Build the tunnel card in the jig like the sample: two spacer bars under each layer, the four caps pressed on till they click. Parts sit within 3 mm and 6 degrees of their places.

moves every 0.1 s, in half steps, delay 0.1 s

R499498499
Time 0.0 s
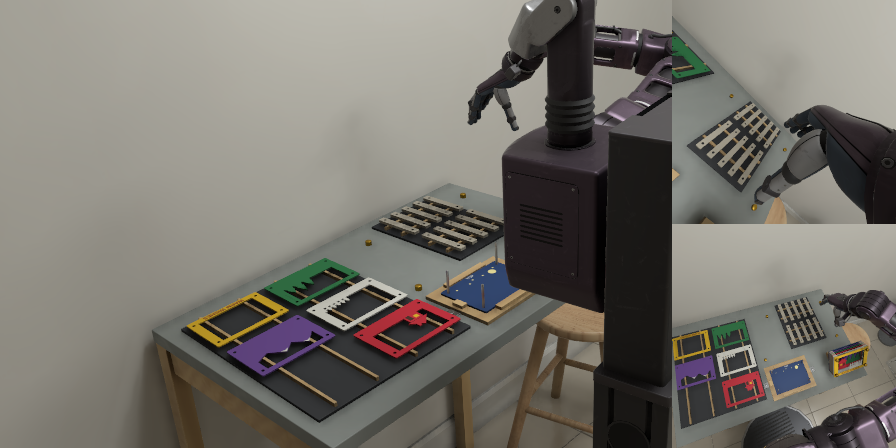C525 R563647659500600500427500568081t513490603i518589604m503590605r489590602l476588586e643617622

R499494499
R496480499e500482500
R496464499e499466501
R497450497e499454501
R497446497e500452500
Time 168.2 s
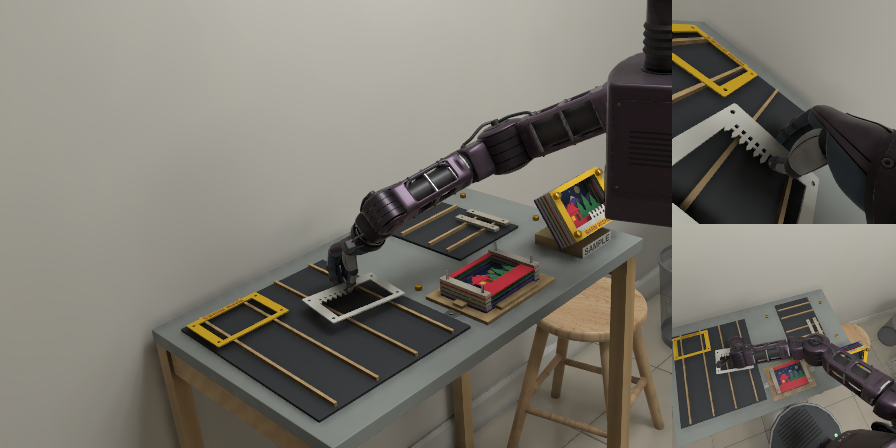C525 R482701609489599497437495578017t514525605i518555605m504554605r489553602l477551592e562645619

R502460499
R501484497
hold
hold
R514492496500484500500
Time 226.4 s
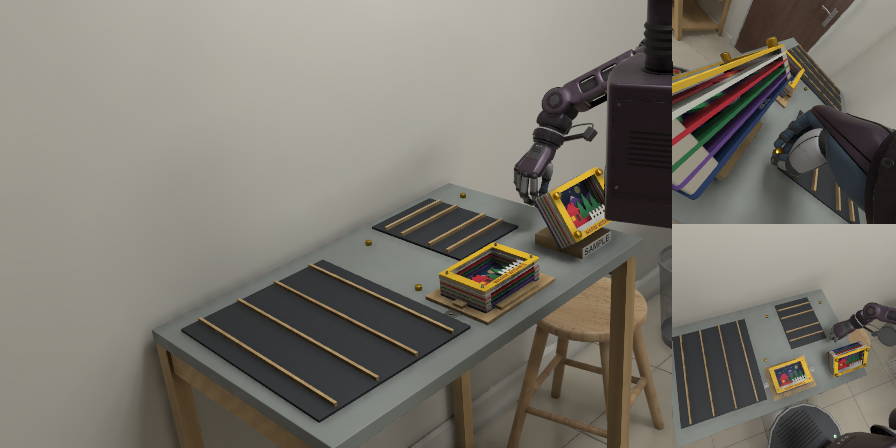C525 R583693661500600501424501435007t512529604i518548606m503549605r489543603l477544592e653617657

R415492429498518501500t501509497m500497499e447494518
R419494424500520500500t502510497i499493498
R428494418500520500500t502511497
R436494413498520501500m501496499
R444494407500520500500i499492497m501496498
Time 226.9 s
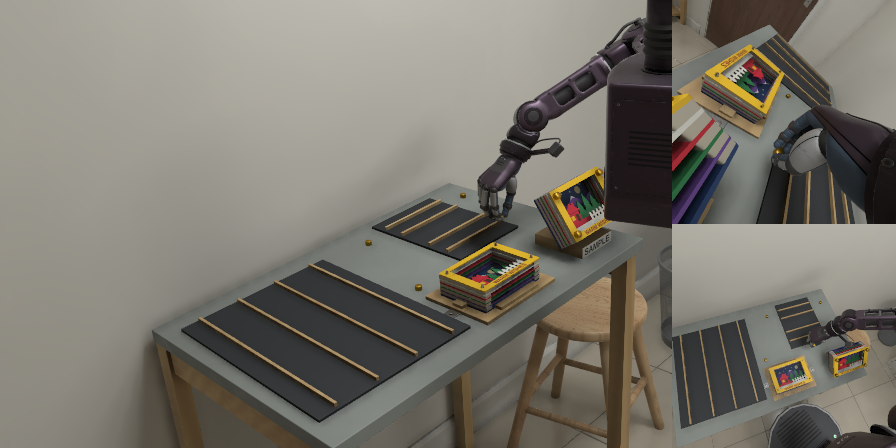C525 R561691642500600501414501449006t512530604i518548606m503549605r489542603l477544592e638616661

R452494400500518500500t501506498i500494498
R461494396500518500500t501507498
R470494395498520501500t501509497i500493498m500497499
R476494394498520501500t501511496
R479494392499518503500
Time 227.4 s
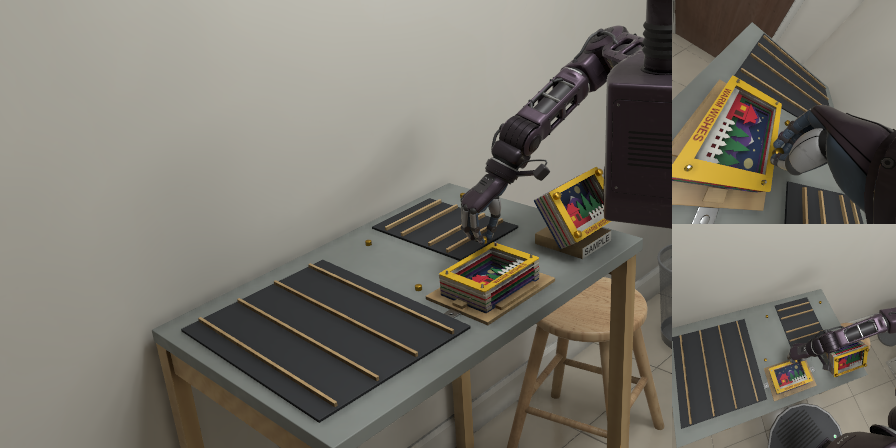C525 R550689616501600501407501464006t512529604i518548606m503548605r489542603l477544592e621621662

R482498392501518502500i499493497m500496498e411550477
R483502394500516500500
R486510409498512501500
R490516430498510501500
R495512460t501508497i499494498
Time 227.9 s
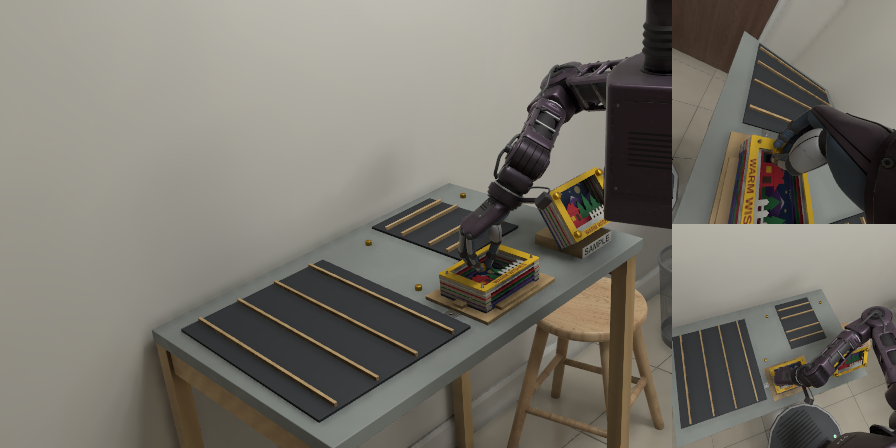C525 R545690589500600500403500477005t512530604i519548605m503548605r489542603l477544592e598635655

Rt501507498i499495498
Rm501497499
hold
hold
hold
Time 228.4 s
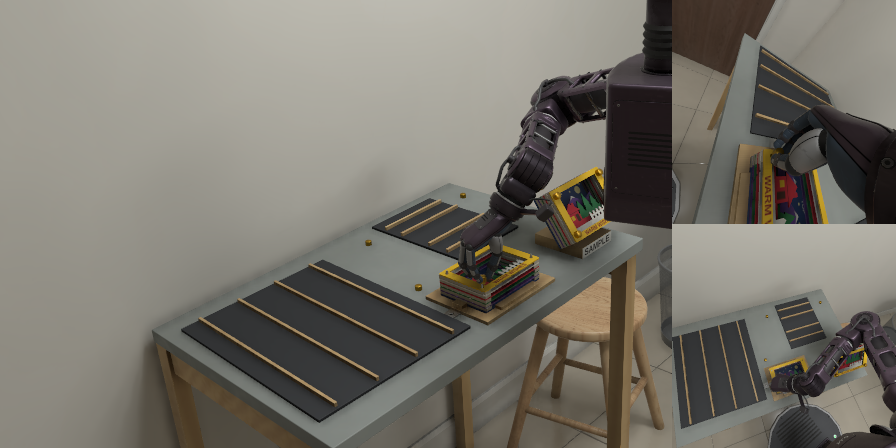C525 R544691585500600500402500480006t512529604i518548605m503548605r489542603l477544592e594638652

R498504497
R498508497502500499500
R499512498
R499512498
R499508498
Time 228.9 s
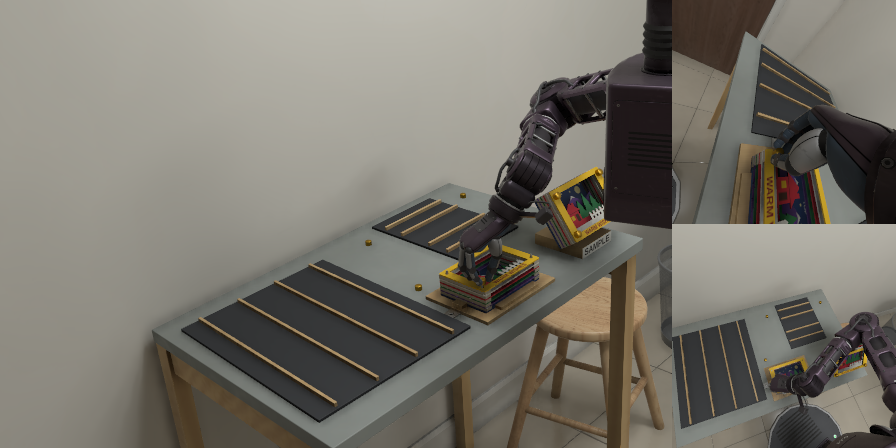C525 R544693584500600500402500480006t512529604i518548605m504548605r489542603l477544592e594639651

hold
hold
hold
Rt501504499i499498499m500498499
Rt500501500i500501500m500500501
Rt500498500i500502500m500502500r500502500l500502500
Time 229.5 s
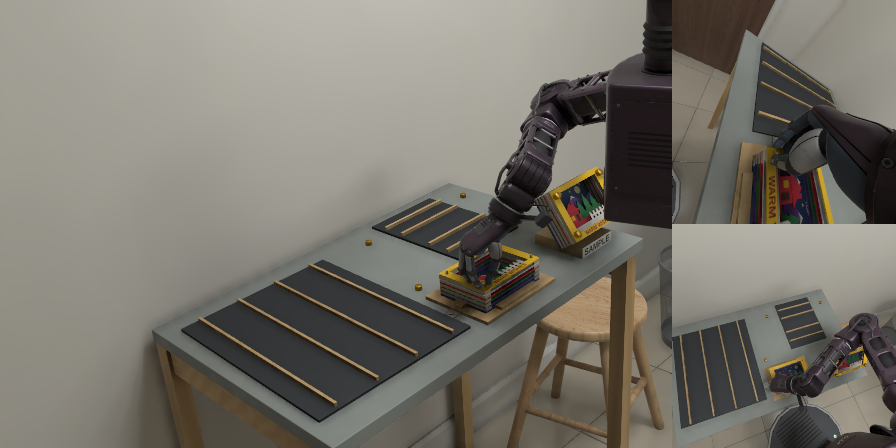C525 R544694585500600500402500480007t512529604i518548605m504548605r489542603l477544592e594640651

Rt500496500i500504500m500505500r500505500l500505500
Rt500495500i500506500m500506500r500510500l499511500
Rm500505500r500512500l500511500
Rt500498500
hold
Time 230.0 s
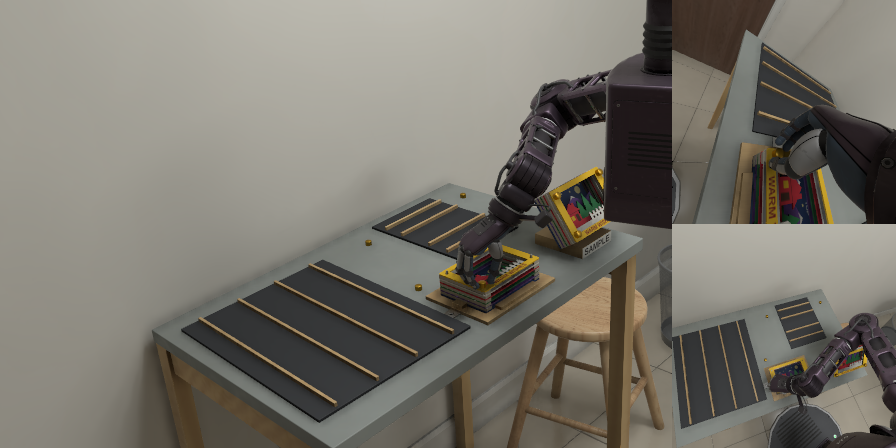C525 R544694584500600500402500480018t512523605i518554605m504554606r489551602l476554592e594640651

R502494499t501500500r500501500
R502482499
R490478499
R473486499
R469494496498500501500e481486496
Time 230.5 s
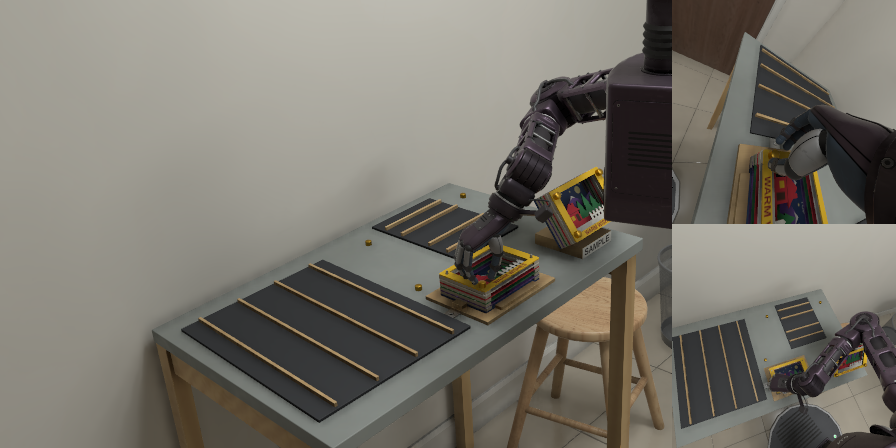C525 R543691585500600500402500480020t513523605i518555605m504555605r489556602l476557592e593638651

R482496498e489488498
R494498499e497494499
Re502502499
hold
hold
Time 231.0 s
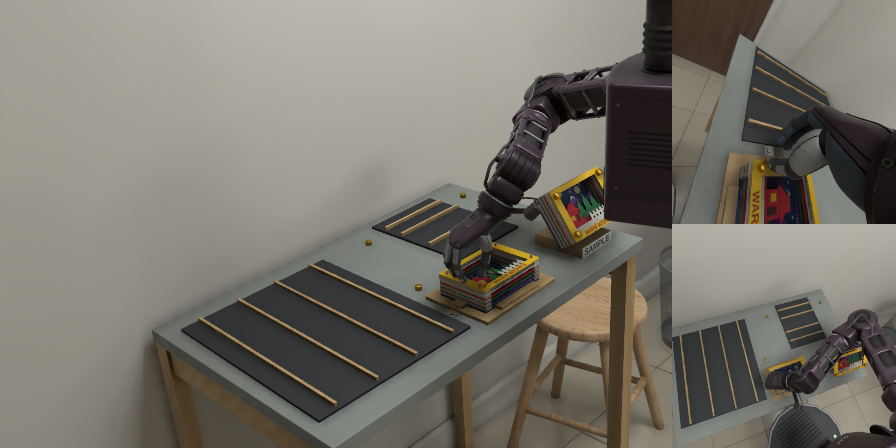C525 R539690585500600500402499480020t513523605i518555605m504555605r489556602l476557592e591636651

R501522497502500499500
R501540497
R502532499
Rt501501500
Rt501500501
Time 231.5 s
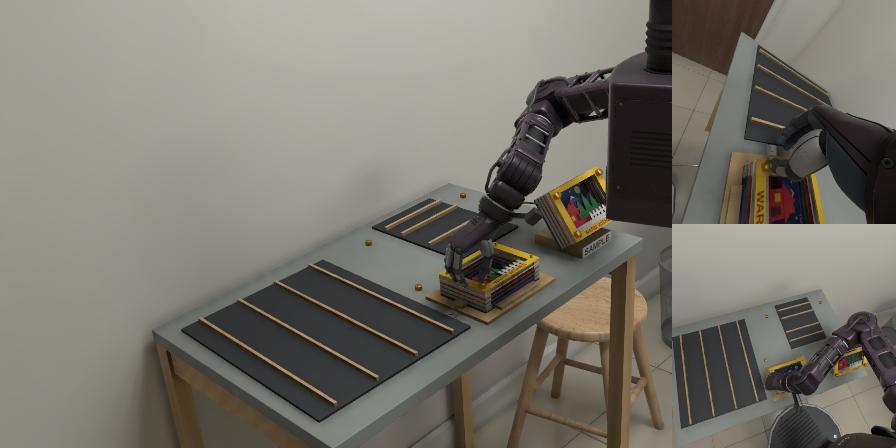C525 R540692584500600500402500480019t512524604i518555605m504555605r489556602l476557592e591638650

hold
R497524502t502499502
R497506502
R500490500
R516488499t502498502
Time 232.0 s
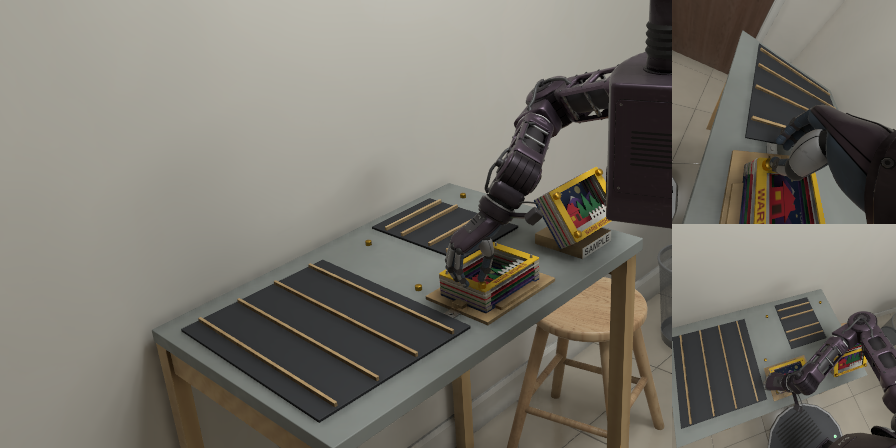C525 R540692584501600500402501480018t512525604i518555605m504555605r489556602l476557592e591638650

R532494498t500499501
R529514498t499500500
R512526497e509512499
R501522497t499500499
Rt500500499
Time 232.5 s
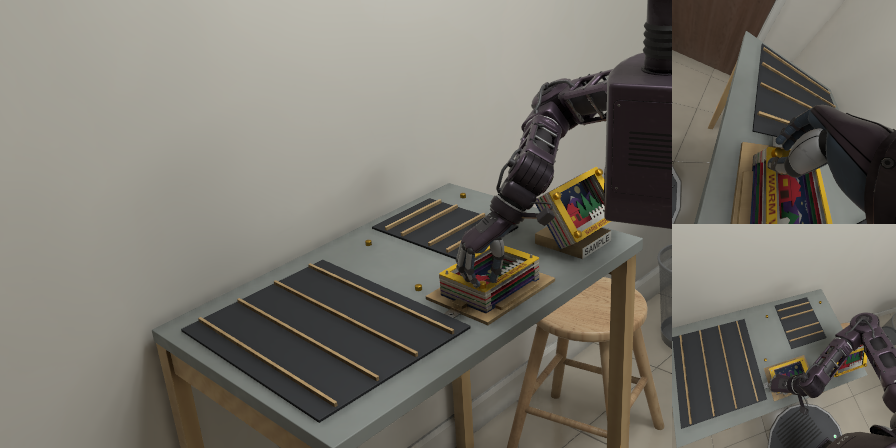C525 R545694584500600500402500480019t513523605i518555605m504555605r489556602l476557592e594640651

hold
hold
Rt500505500i500495500m500495500r500494500l500494500
hold
Ri500495500m500495500r500494500l501493499
Rt500504500i500494500m500494500r500494500l501493499
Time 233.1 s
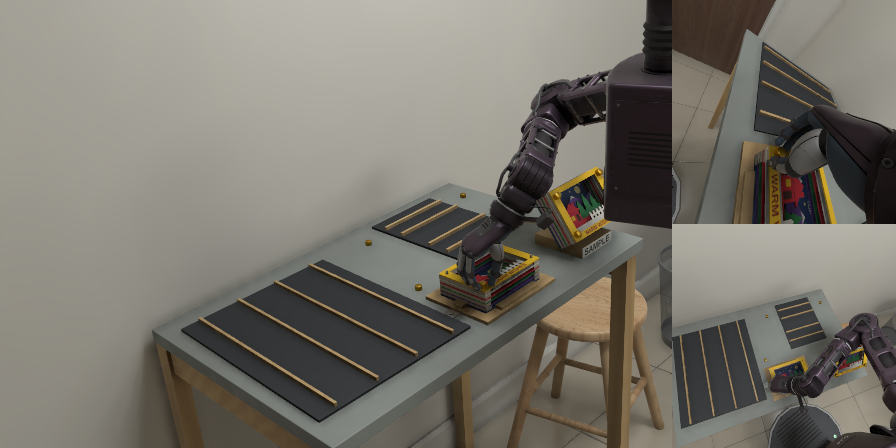C525 R544695584500600500402500480013t513527604i518552606m504552606r489551603l476553592e594640651

Rt500504500i500494500m500500499r500494500l500494500
Rt500499500r500494499l500496500
Rt500505499i499498499m500497499
Rt501509497i499496498m500495499
Rt501506498i499498498m500497500
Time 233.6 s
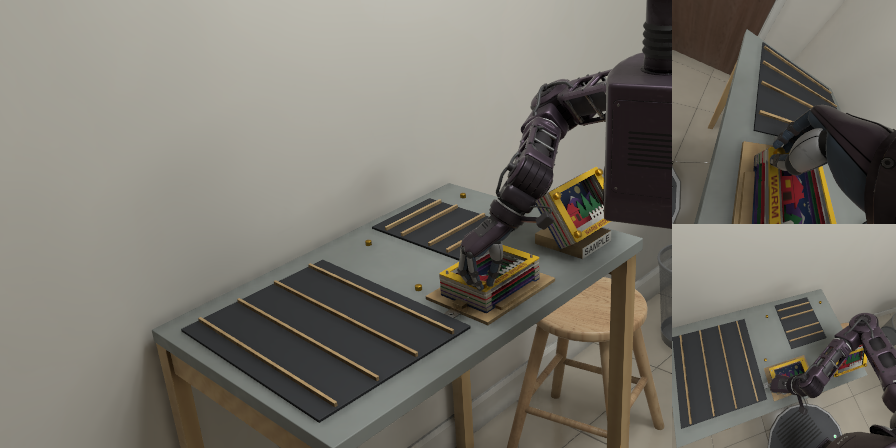C525 R544695584500600500402500480008t513529605i518548606m503550605r489543602l477545592e594640651

Rt500506498i500497498m500497499
R500500500t500507498i500496499
Ri500495499
Rm500496499
hold
R499496498
R499492498
R499492498
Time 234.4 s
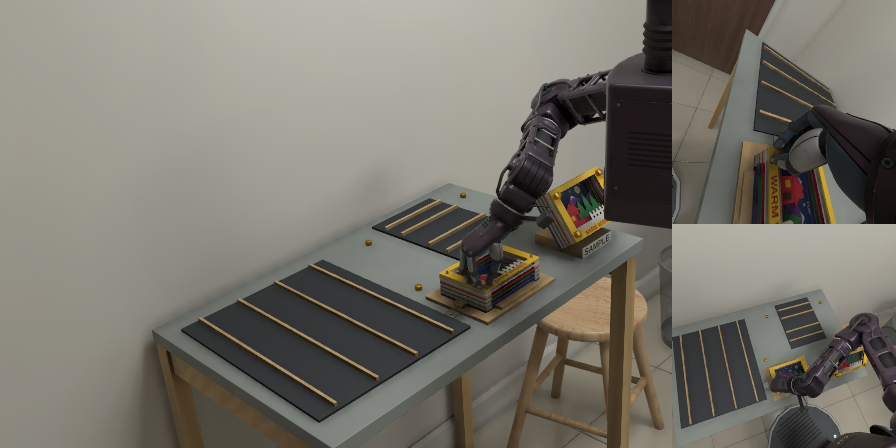C525 R544694585500600500402500480006t513530604i518547605m503550606r489543602l477545592e594640651

Rt500508498m501494498r500499500l500498500
R501498497
hold
hold
hold
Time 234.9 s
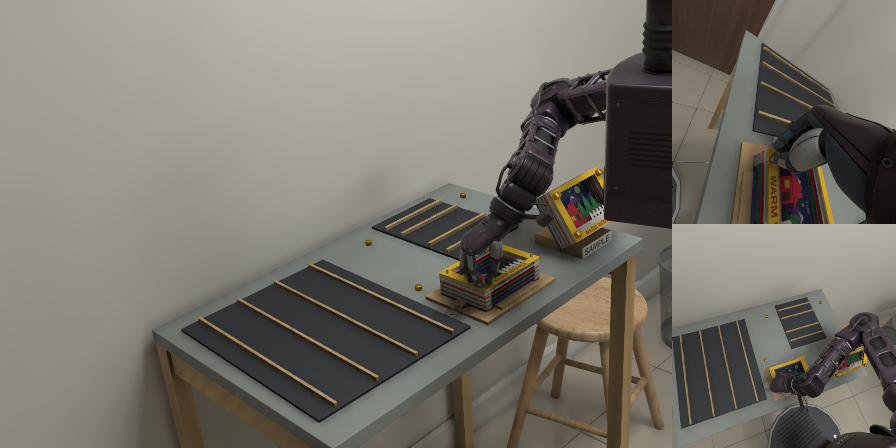C525 R544694585500600500402500480004t513531605i518546605m503549606r489542602l477543592e594639651

R499502498
R499504498
Rt499508497m500494497
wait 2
Rt499504499i500499500m501497499
Rt500500501i500500501m501500500
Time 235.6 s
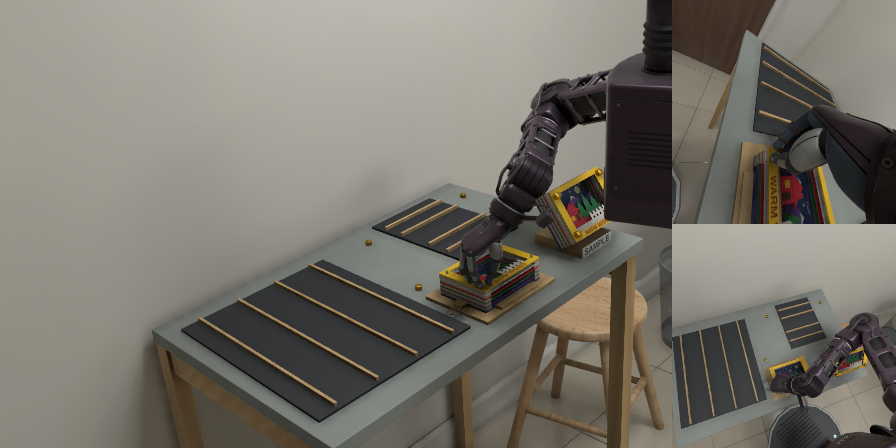C525 R544694584500600500402500480005t513530605i518546605m503549606r489542602l477543592e594640651

Rt500498500i500502500m500503500r500502500l500502500
Rt500496500i500504500m500504500r500505500l500505500
Rt500492499i500511499m500508499r500511500l500512500
Ri500510499m500506499
Rt499496500i499506500m500503500r500509500
Rt499499500r500506500l500505500
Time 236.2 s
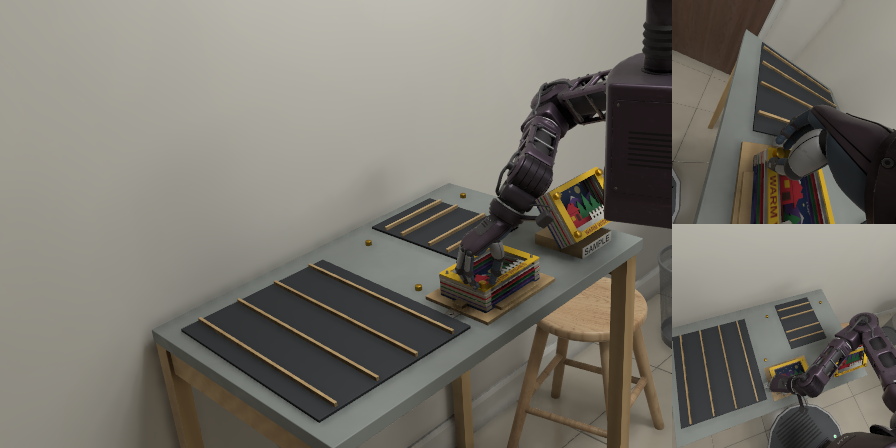C525 R544694585500600500402500480022t513522604i518556605m503557605r489552602l477554592e594640651

R502484503500502500500m500499500
R502458513500504500500t500501500i500499500
R502446539501508502500
R505454573500514500500
R507470598500518500500
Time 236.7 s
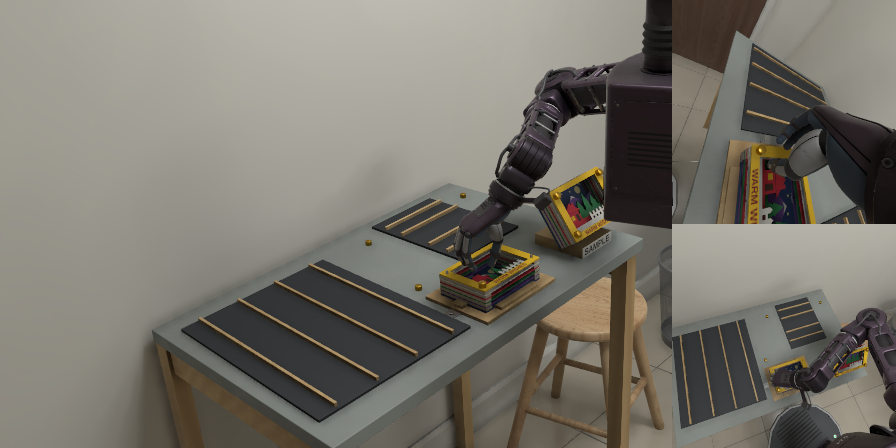C525 R545686591499600500401500484021t513522605i518556605m503556605r489557602l477558592e597635654

R508482607500520500500e587454531
R505490607500520500500
R505494607502520499500
R505498607502522499500
R506500608500522500500
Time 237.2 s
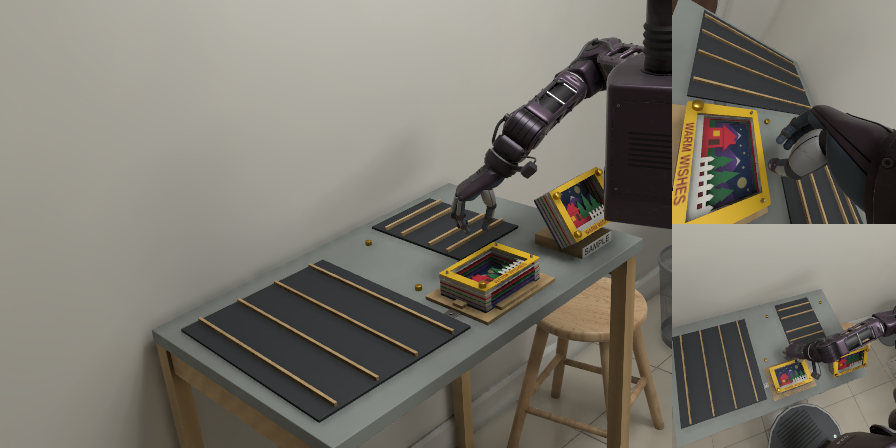C525 R547682619500600500400500502021t513523605i518556605m503556605r489557602l477558592e619624661

R507500610500522500500
R508498607500524500500
R505498607503524501500e535482499
R506500608503524501500
R506500608500524500500
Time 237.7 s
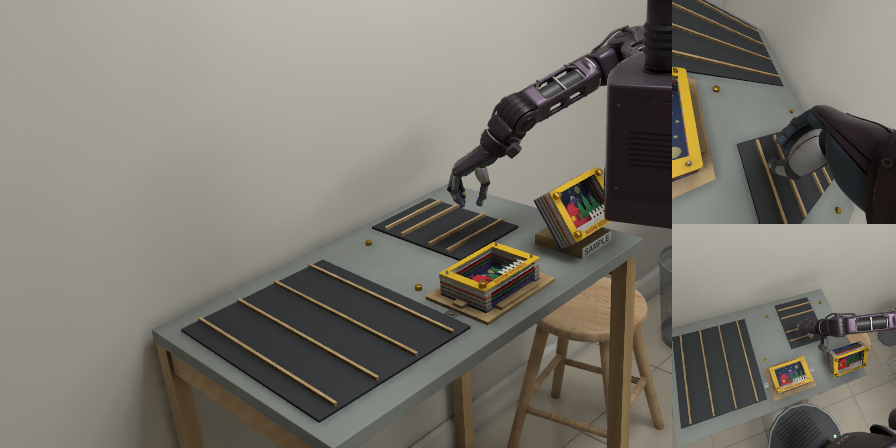C525 R548682649500600500403500523021t513523605i518556605m503556605r489557602l477558592e633620661

R506500608500524500500
R506498608502524499500
R505498607502522499500
R505500607503522501500
R506502608501524502500
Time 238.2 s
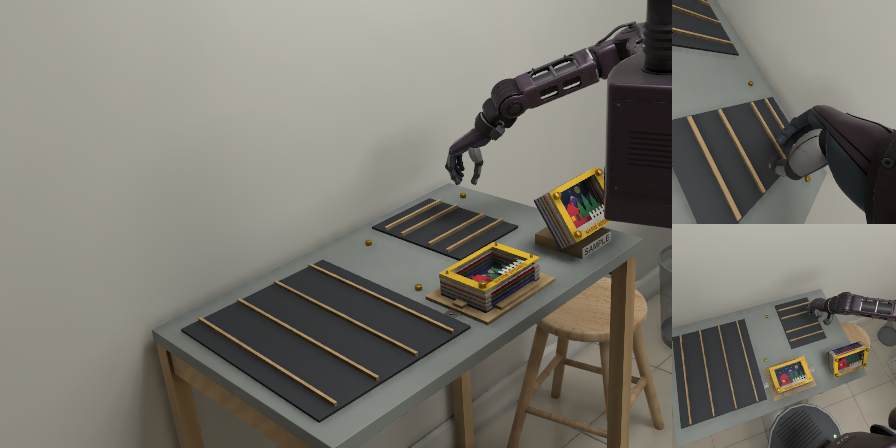C525 R550682678500600500410500543021t513523605i518556605m503556605r489557602l477558592e635618661

R508510607500522500500e473500503
R507518605502522499500
R503530600503520501500
R505546592502520499500
R506562575502518499500
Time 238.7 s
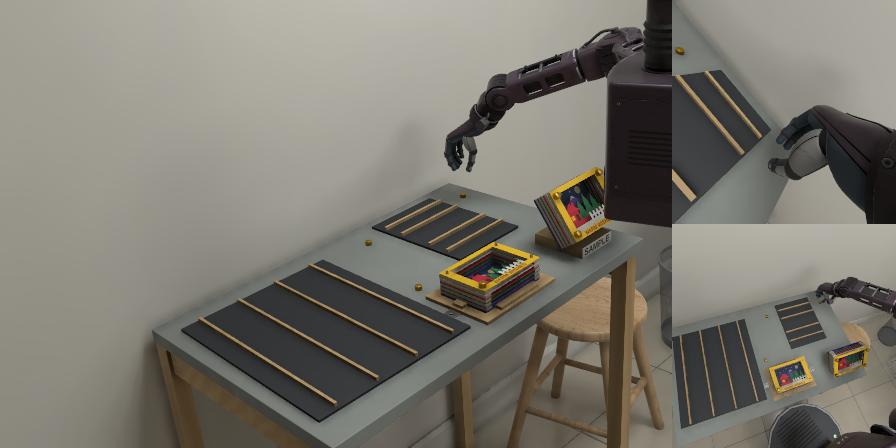C525 R552688706500600499420500560021t513523605i518556605m503556605r489557602l477558592e628620662

R503574548503516501500
R501562523503510501500
R500532507
R501508497
hold
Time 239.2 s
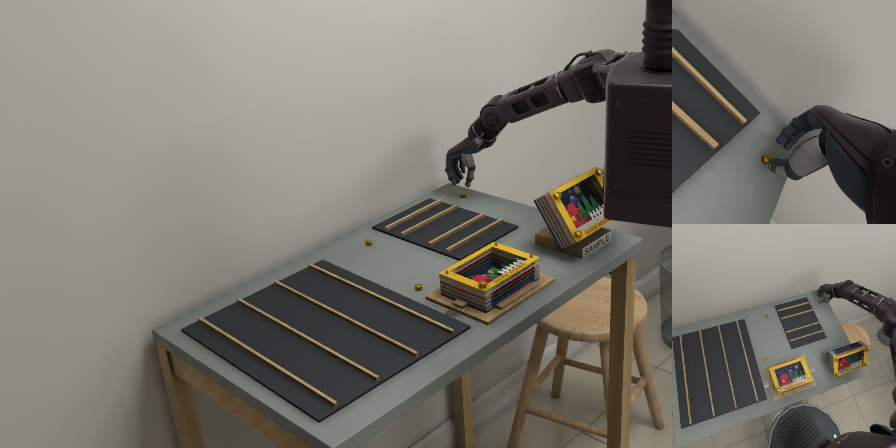C525 R553701716500600500426500568021t513523605i518556605m503556605r489557602l477558592e616630660

R499500496500502500500
hold
hold
R501514497
R501530497
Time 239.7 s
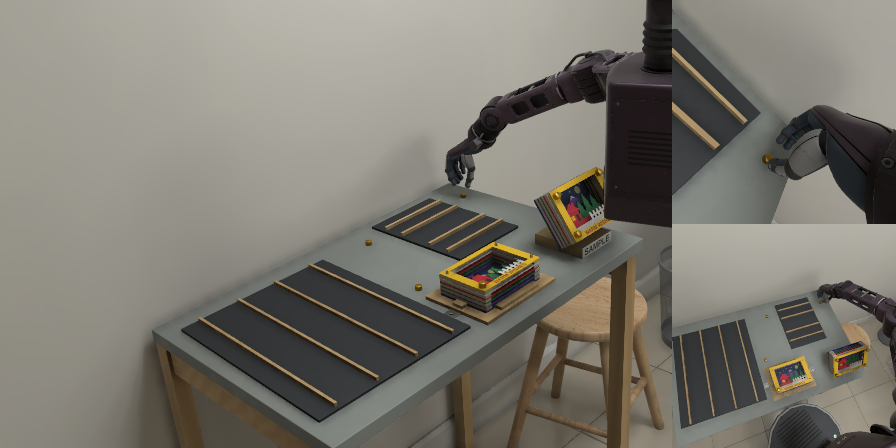C525 R553701716500600500427500568021t513523605i518556605m503556605r489557602l477558592e616630660

R499534496
R501528497
R501516497
hold
hold
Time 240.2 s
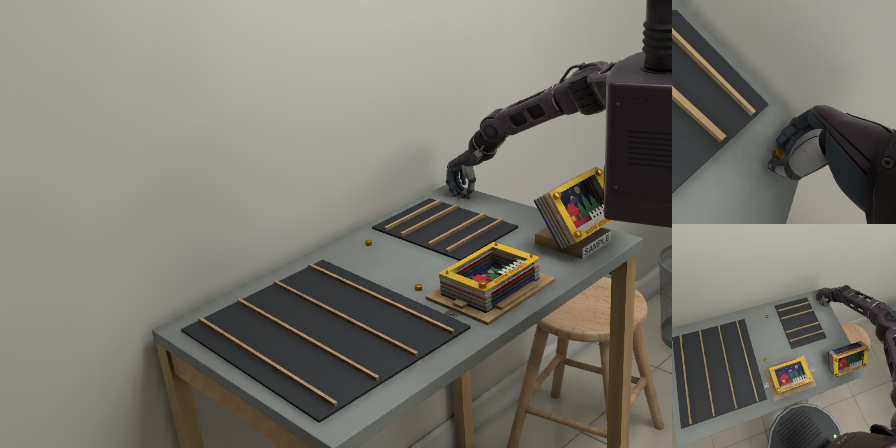C525 R553708716500600500427500568021t513522604i518556605m503556605r489557602l477558592e613635658

Rt500505500i500495500m500495500r500496500l500495500
hold
Rt500506500i500494500m500495500r500496500l500495500
Rt500506500i500494500m500495500r500496500l500495500
Rt500506500i500495500m500495500r500496500l500495500
Rt500507500i500494500m500495500r500496500l500495500
